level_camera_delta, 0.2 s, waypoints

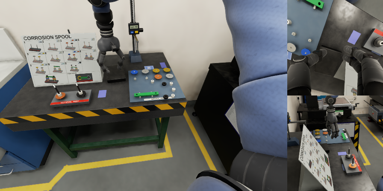R -177 398 647, -1 100 0, -89 -1 -46, 51, tips 0 -37 177, 15 36 178, -15 36 178. Base. Camera 530, 0 69 72, 100 0 0

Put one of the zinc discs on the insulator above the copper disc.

R543513531500491499499t500500500i500500500m500500500 B500500500
